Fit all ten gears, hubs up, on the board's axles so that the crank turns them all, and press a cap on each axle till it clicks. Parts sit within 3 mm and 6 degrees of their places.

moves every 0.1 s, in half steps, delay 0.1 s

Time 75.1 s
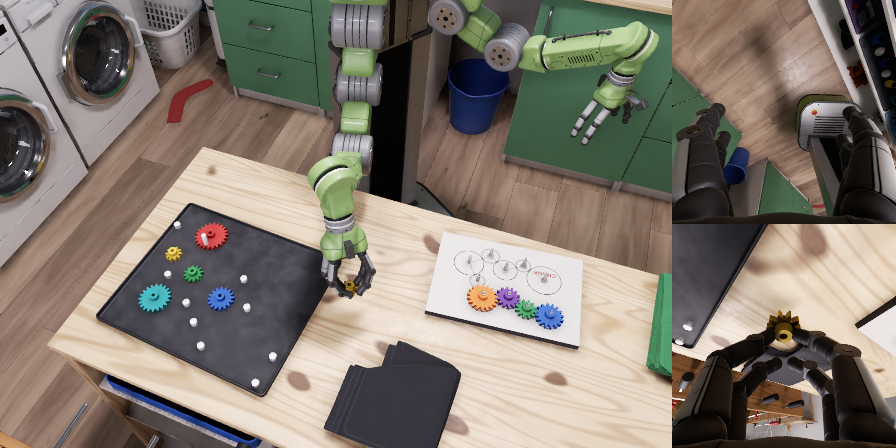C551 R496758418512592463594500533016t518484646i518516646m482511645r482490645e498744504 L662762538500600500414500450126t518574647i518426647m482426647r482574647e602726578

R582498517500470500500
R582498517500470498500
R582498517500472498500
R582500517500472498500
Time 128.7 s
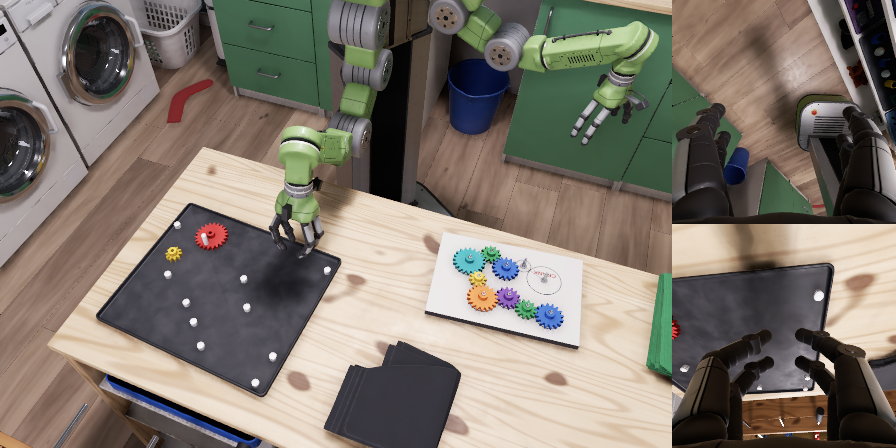C551 R461758449487597478585499448025t518479646i518521647m482521646r482479647e496742519 L662762538500600500414500450126t518574647i518426647m482426647r482574647e602726578

R392500534500522502500
R391498530500522502500
R391498526500522502500
R390498522500522502500
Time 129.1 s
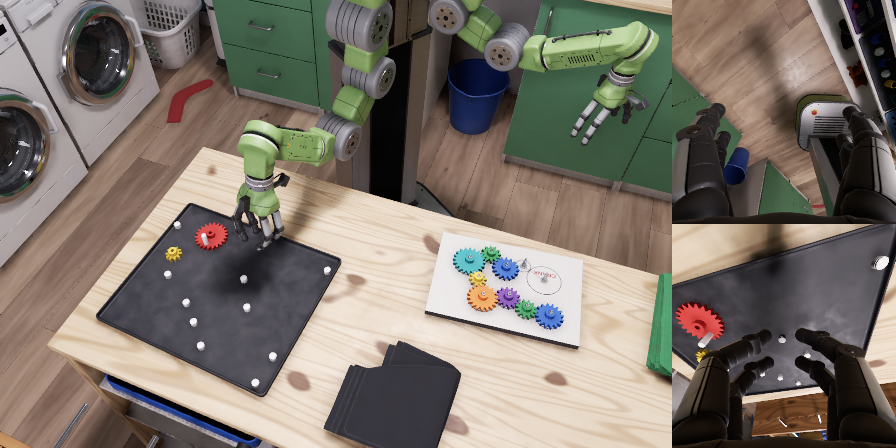C551 R438758455484597480576499436025t518479646i518521647m482521646r482479647e489742517 L662762538500600500414500450126t518574647i518426647m482426647r482574647e602726578

R390498520500520502500
R389498518500520502500
R389498518500522502500
R391500516498522502500
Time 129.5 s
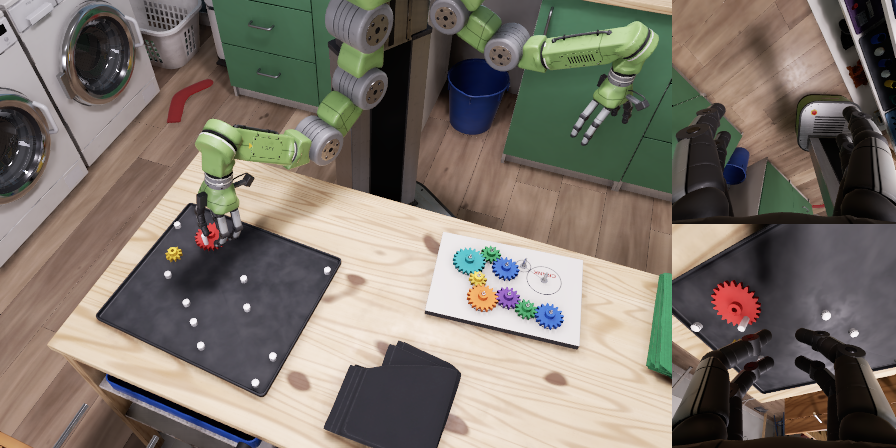C551 R415759459481597483566500425025t518479646i518521647m482521646r482479647e477740513 L662762538500600500414500450126t518574647i518426647m482426647r482574647e602726578

R393504516498520502500
R399514515498518502500
R409524515500518502500
R435536511500514502500
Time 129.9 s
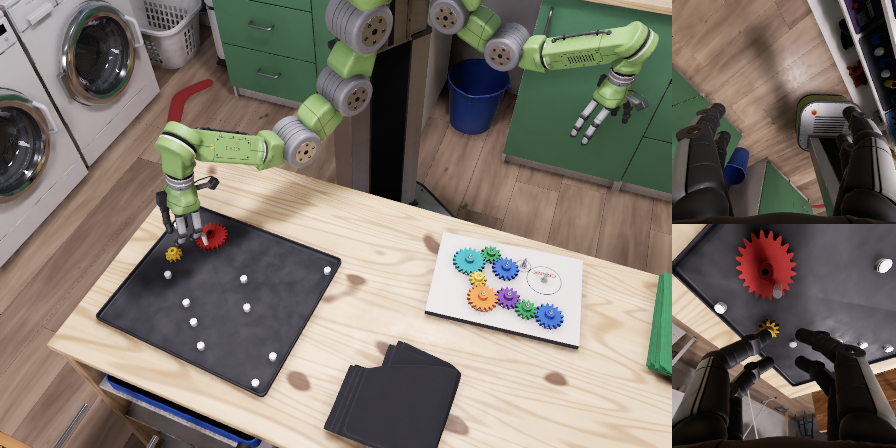C551 R394761462479597486555500417025t518479646i518521647m482521646r482479647e464737509 L662762538500600500414500450126t518574647i518426647m482426647r482574647e602726578

R459540507498508502500
R480534503498504502500
R494522501
R502512500
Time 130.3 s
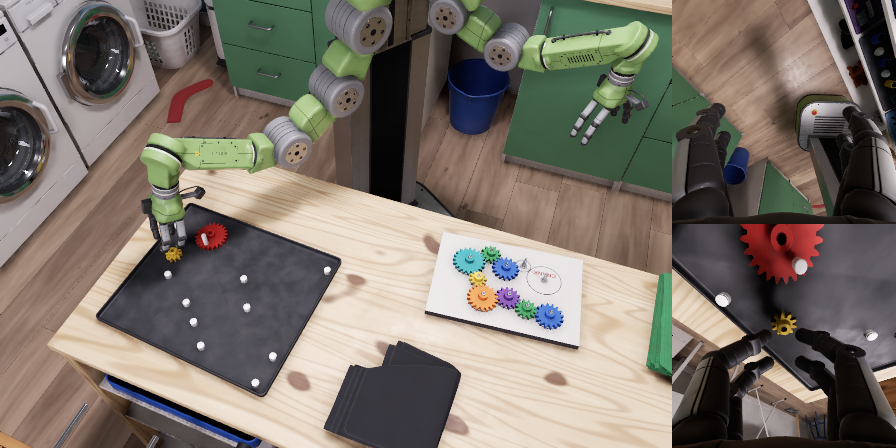C551 R385768463478597487550500414025t518479646i518521647m482521646r482479647e459737509 L662762538500600500414500450126t518574647i518426647m482426647r482574647e602726578

hold
hold
hold
R500498502
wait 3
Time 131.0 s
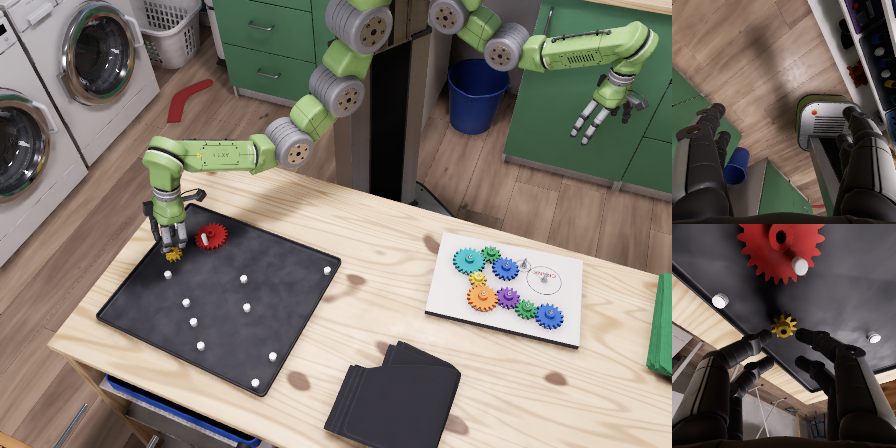C551 R386770463478597487550500414025t518479646i518521647m482521646r482479647e460738509 L662762538500600500414500450126t518574647i518426647m482426647r482574647e602726578

hold
R502498502
Re513472508
Re513472508
Re511472508
Re511472508
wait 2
R489510496
R478524489
R480532491
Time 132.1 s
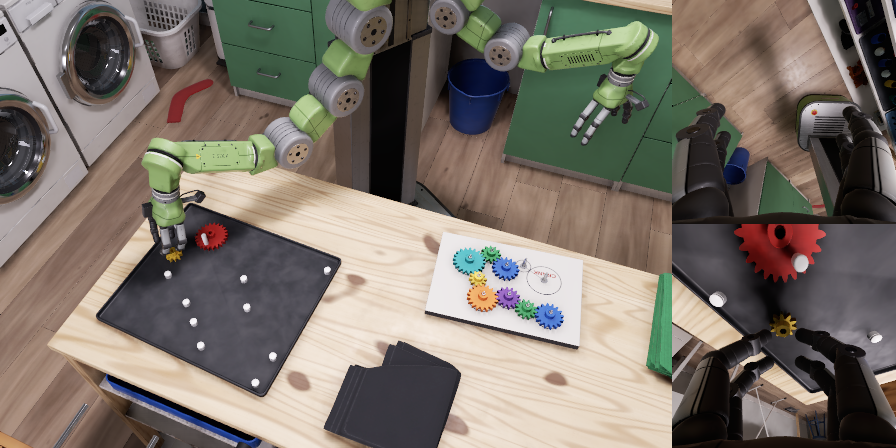C551 R384771462478597487550500414025t518479646i518521647m482521646r482479647e459738509 L662762538500600500414500450126t518574647i518426647m482426647r482574647e602726578

R489530498t500502500i500497500m500498500r500503500
R496522501t500505500i500495500m500495500r500505500
R500514502i500495500r500505500
R500506502t500501499i500498499m500498499r500502499
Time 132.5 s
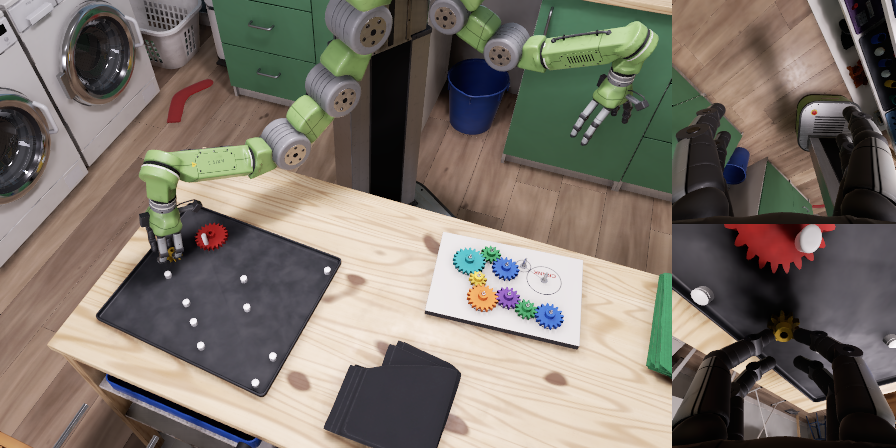C551 R382777461478597487550500414019t518482646i518518647m482518647r482483647e458738509 L662762538500600500414500450126t518574647i518426647m482426647r482574647e602726578

Rt500502499i500495498m500496498r500504498
R500500502
Rt500503499r500503499
hold
Rm500499500
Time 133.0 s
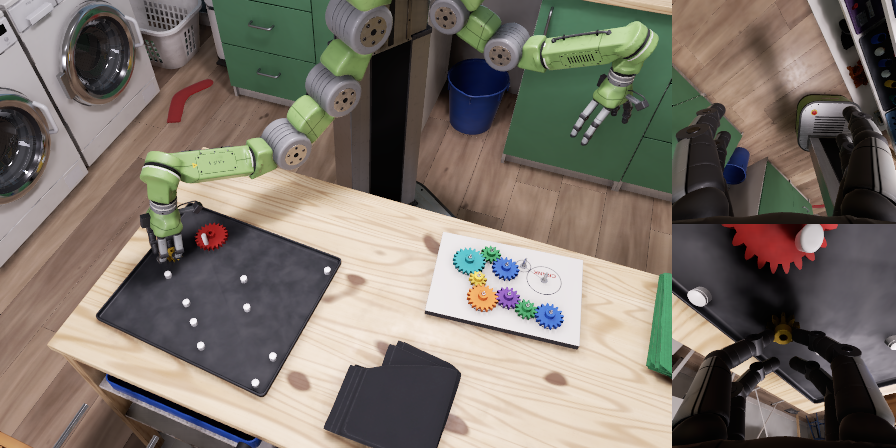C551 R382778461478597487550500414017t518483646i518516646m482514645r482487645e458738509 L662762538500600500414500450126t518574647i518426647m482426647r482574647e602726578

R500496502
R500494502
R500488502
R502480502
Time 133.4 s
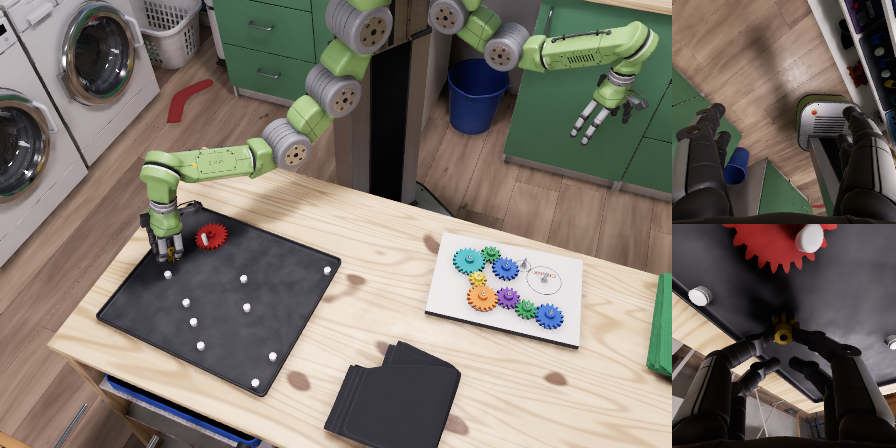C551 R382777461478597487550500414017t518483646i518516646m482513645r482488645e458738509 L662762538500600500414500450126t518574647i518426647m482426647r482574647e602726578

R502466502
R504452501
R514438500500496500500
R532432497500492500500
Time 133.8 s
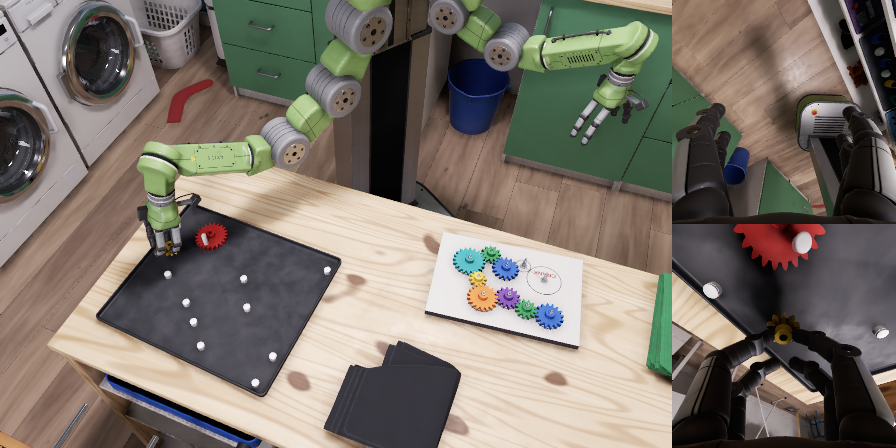C551 R382770461478597487550500414017t518483646i518516646m482513645r482488645e458736508 L662762538500600500414500450126t518574647i518426647m482426647r482574647e602726578

R554442495500486500500
R572462494500482500500
R584478492500478498500
R586490492502476498500
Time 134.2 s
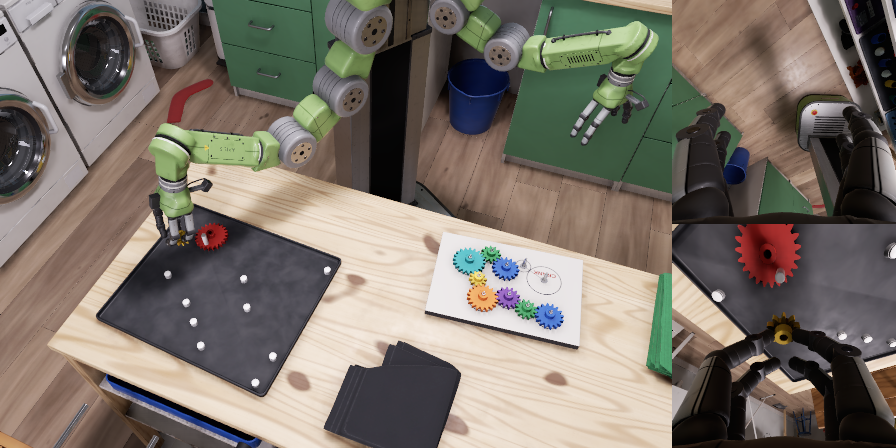C551 R394760460478596484559500419017t518483646i518516646m482513645r482488645e462736508 L662762538500600500414500450126t518574647i518426647m482426647r482574647e602726578

R588496492502476498500
R588500492500478498500
R588500492500478498500
R586500492502478500500
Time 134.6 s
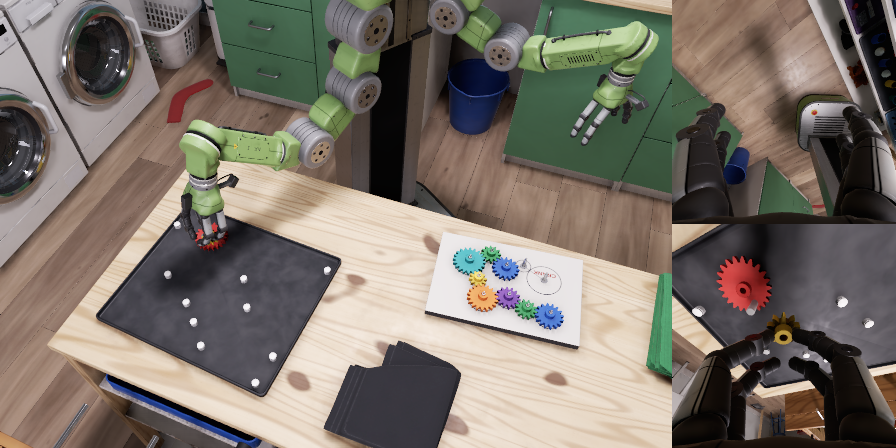C551 R412759457481596481571500430017t518483646i518516646m482513645r482488645e472740511 L662762538500600500414500450126t518574647i518426647m482426647r482574647e602726578

R588500492502476500500
R588502492500476498500
R587500490500476498500
R586500490502476498500
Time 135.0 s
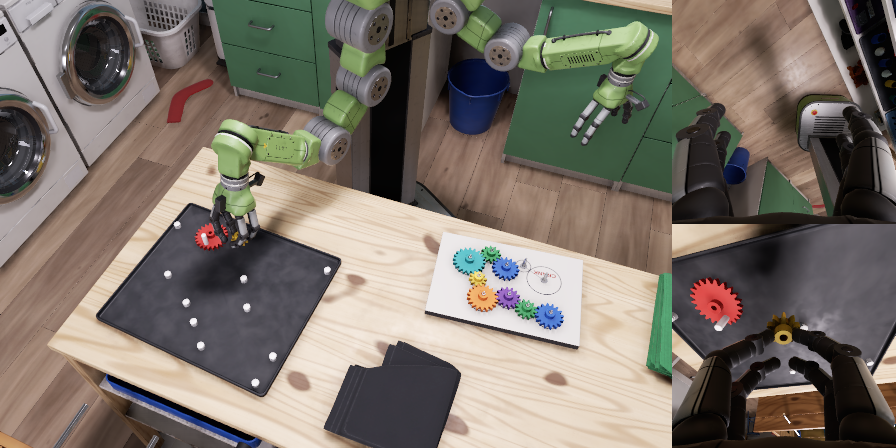C551 R430759455484596479582501442017t518483646i518516646m482513645r482488645e482742514 L662762538500600500414500450126t518574647i518426647m482426647r482574647e602726578

R587500488502476498500
R587500486500478498500
R584500482500476498500
R584500480500476498500
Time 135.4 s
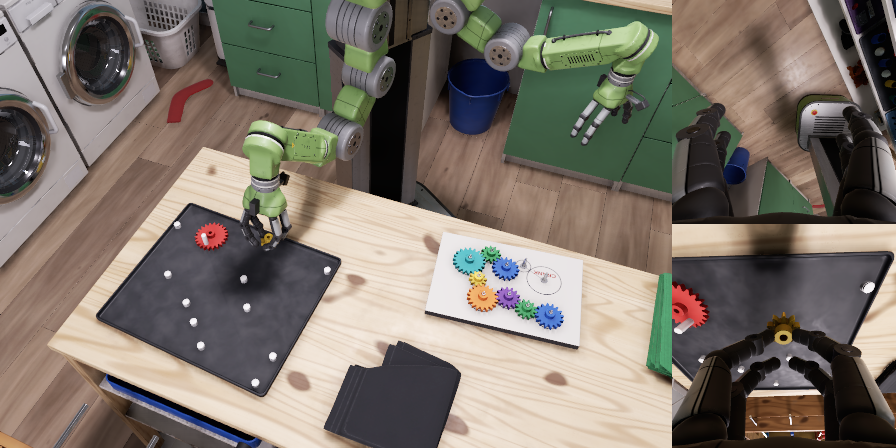C551 R448759452488597477590501456017t518483646i518516646m482513645r482488645e490743518 L662762538500600500414500450126t518574647i518426647m482426647r482574647e602726578

R584500478500476498500
R583500476500478498500
R581498474500478498500
R581500476500478498500
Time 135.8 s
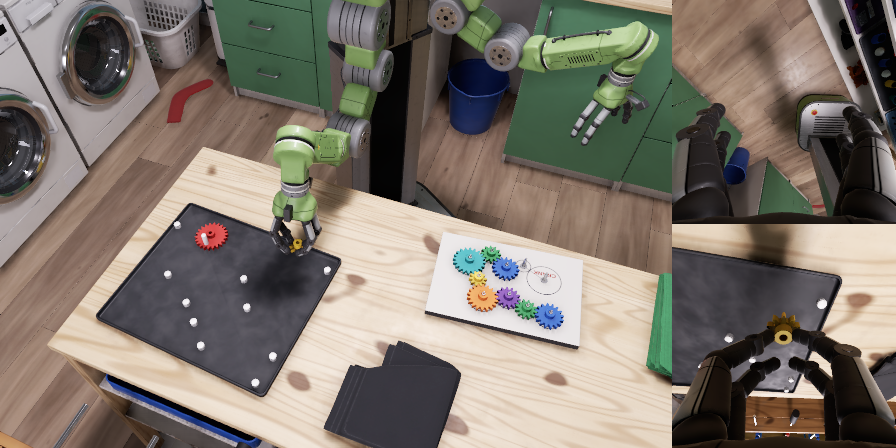C551 R465759447492597475596501472017t518483646i518516646m482513645r482488645e495743519 L662762538500600500414500450126t518574647i518426647m482426647r482574647e602726578

R582500478500478498500
R582498480500478500500
R582498482500480500500
R585498486500480498500
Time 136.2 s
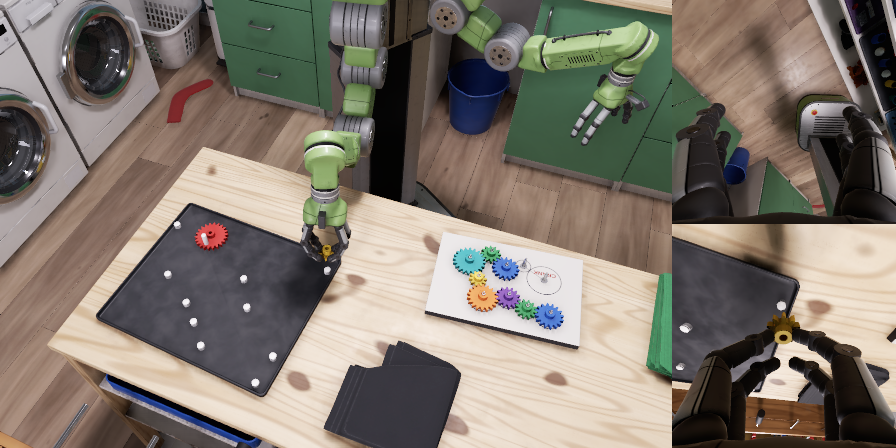C551 R482759442496597475599501487017t518483646i518516646m482513645r482488645e499743519 L662762538500600500414500450126t518574647i518426647m482426647r482574647e602726578

R586500490500480498500
R584498494498478498500
R585498498500478498500
R585498502500480498500
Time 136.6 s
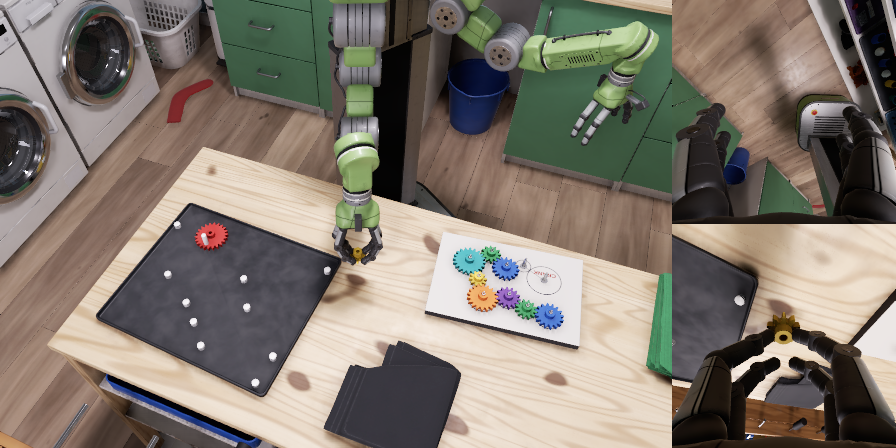C551 R500759440500597474600501502017t518483646i518516646m482513645r482488645e503743518 L662762538500600500414500450126t518574647i518426647m482426647r482574647e602726578

R586500506500480498500
R584498508500478498500
R585498510500478498500
R585498512500478498500
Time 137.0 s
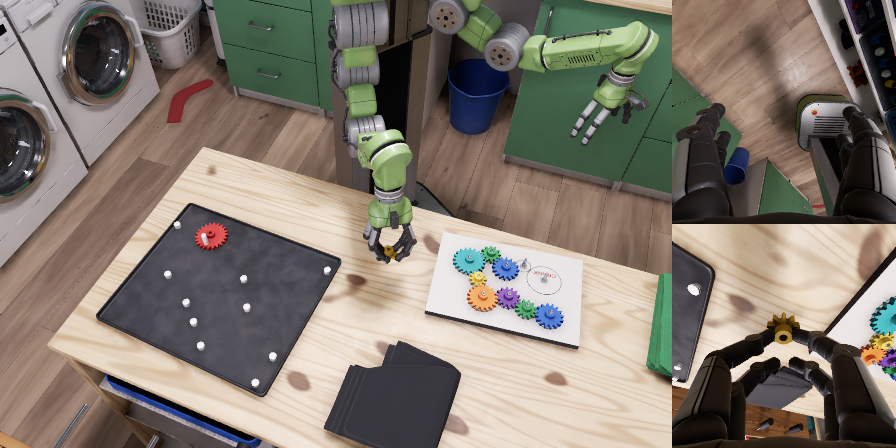C551 R518759441504597475599501517017t518483646i518516646m482513645r482488645e506743518 L662762538500600500414500450126t518574647i518426647m482426647r482574647e602726578

R585498512500478498500
R585500510500476498500
R584500508500476498500
R584498506500476498500
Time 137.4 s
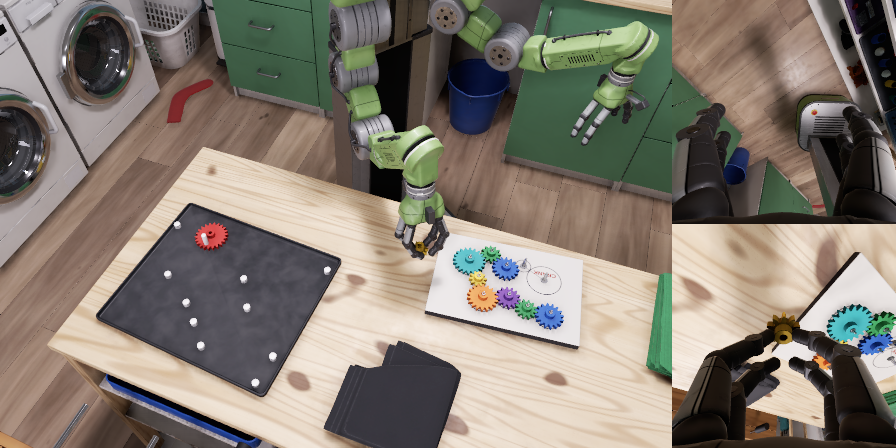C551 R536759443508597475595501532017t518483646i518516646m482513645r482488645e510743517 L662762538500600500414500450126t518574647i518426647m482426647r482574647e602726578

R584498504500476500500
R585498500500478500500
R585498498500478498500
R585498498500478498500
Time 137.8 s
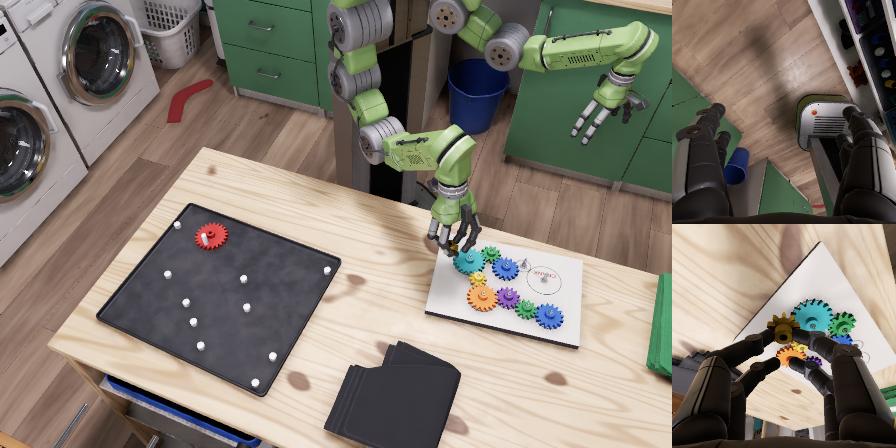C551 R554759443511597477588501547017t518483646i518516646m482513645r482488645e516743513 L662762538500600500414500450126t518574647i518426647m482426647r482574647e602726578

R585498496500476498500
R584498494500476498500
R584496494500478498500
R585498496500478498500
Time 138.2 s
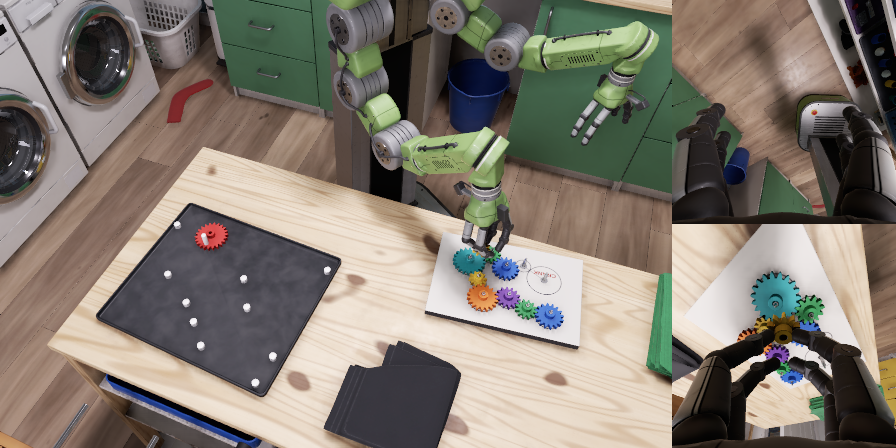C551 R572759442515597480579501561017t518483646i518516646m482513645r482488645e525741507 L662762538500600500414500450126t518574647i518426647m482426647r482574647e602726578

R584500494500478498500
R582504495500478498500
R572508496498480498500
R558514496498484498500
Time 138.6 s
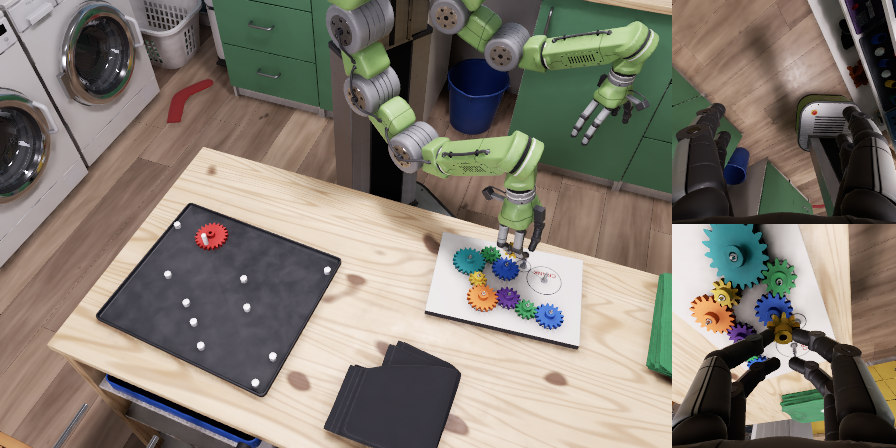C551 R590760441518597483569500573017t518483646i518516646m482513645r482488645e534739502 L662762538500600500414500450126t518574647i518426647m482426647r482574647e602726578

R538516498500488498500
R518514499
R504508499
Re486474512
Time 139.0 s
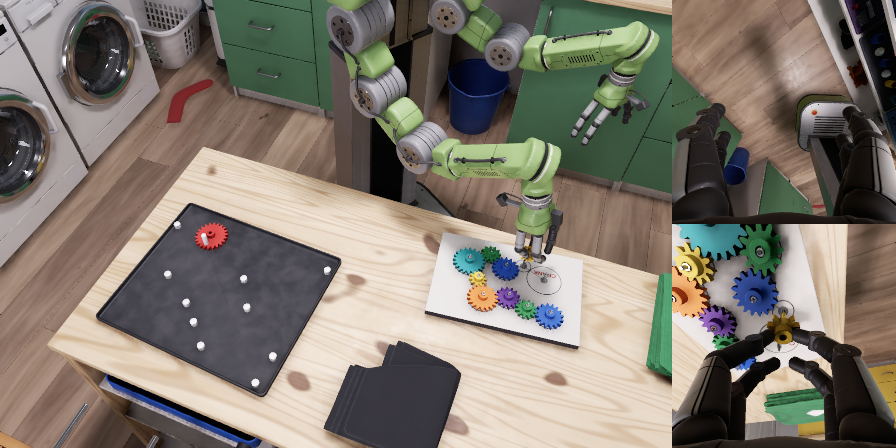C551 R598763440519597484563500577017t518483646i518516646m482513645r482488645e539738500 L662762538500600500414500450126t518574647i518426647m482426647r482574647e602726579

R496498501
R496500501500500498500
hold
hold
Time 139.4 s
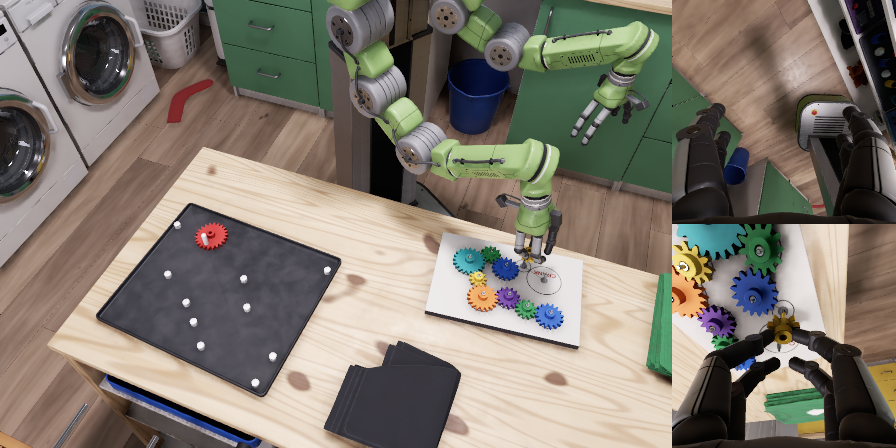C551 R598764440520597484563500577017t518483646i518516646m482513645r482488645e538738500 L662762538500600500414500450126t518574647i518426647m482426647r482574647e602726579

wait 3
R496498501
hold
R496498501
hold
hold
R498498502500498500500
R498498502500494500500
R498500502500488500500
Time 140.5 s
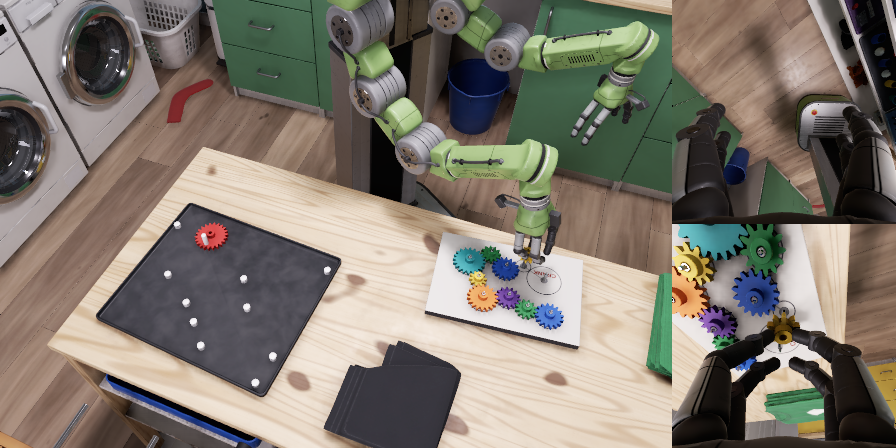C551 R597764440520597484563500578017t518483646i518516646m482513645r482488645e538738500 L662762538500600500414500450126t518574647i518426647m482426647r482574647e602726579

R499500504500486500500
R499500504500486500500
R496500503500488500500
R496502503500490500500
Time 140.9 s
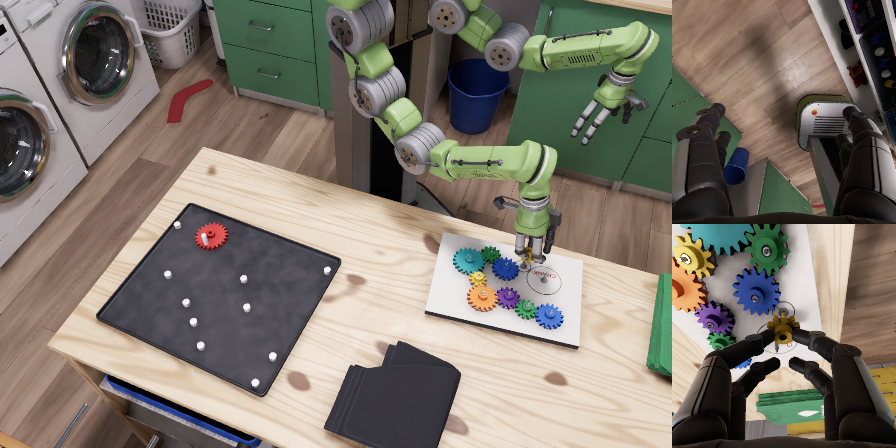C551 R597764441521597486556500583017t518483646i518516646m482513645r482488645e538738500 L662762538500600500414500450126t518574647i518426647m482426647r482574647e602726579

R498506502500494500500
R498510502
R498514500
R498520500
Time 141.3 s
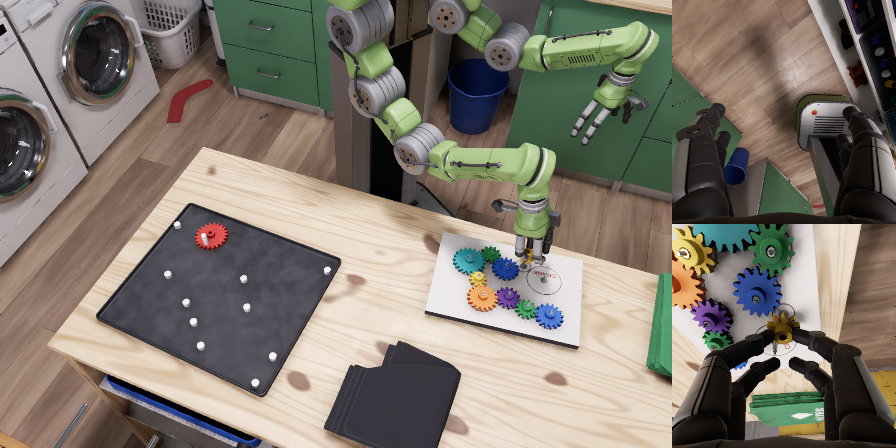C551 R597765441522597487552500585017t518483646i518516646m482513645r482488645e537739500 L662762538500600500414500450126t518574647i518426647m482426647r482574647e602726579

R498522500
R498524502
R498522500
R498522502
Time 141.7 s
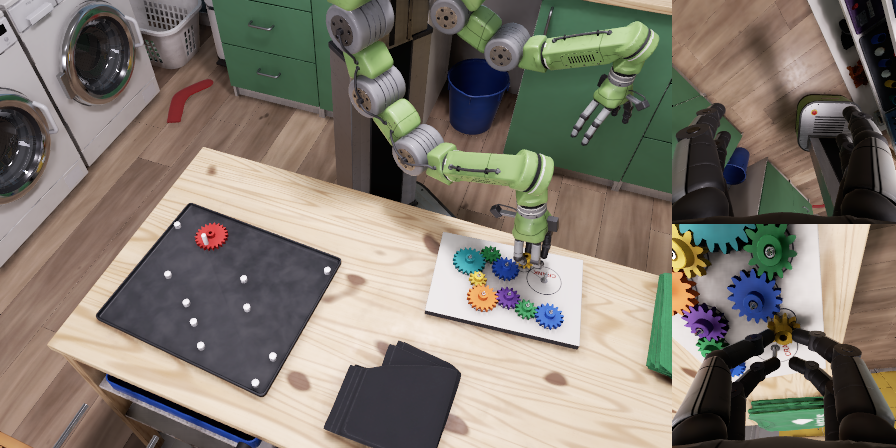C551 R597770441522597487552500585017t518483646i518516646m482513645r482488645e536740501 L662762538500600500414500450126t518574647i518426647m482426647r482574647e602726579

R498518500
hold
hold
R498500500
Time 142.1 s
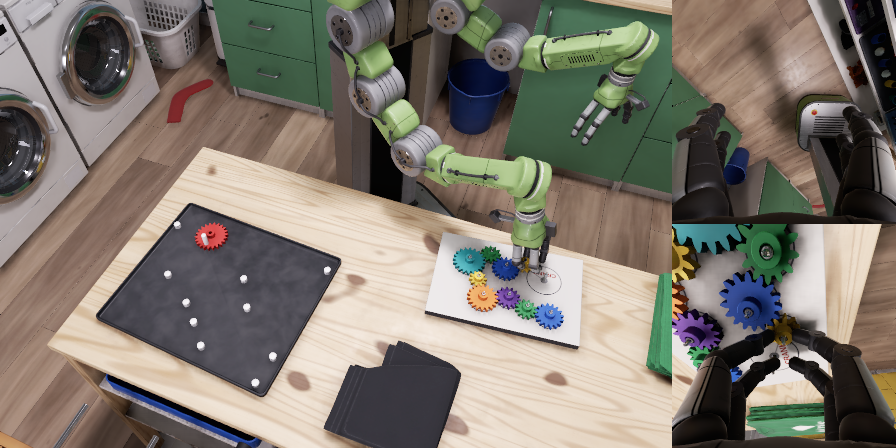C551 R597774441522597487552500585017t518483646i518516646m482513645r482488645e536742502 L662762538500600500414500450126t518574647i518426647m482426647r482574647e602726579

hold
Ri500498500
R498498500t500501500i500499500
R498496500t500499500i500501500m500501500r500499500
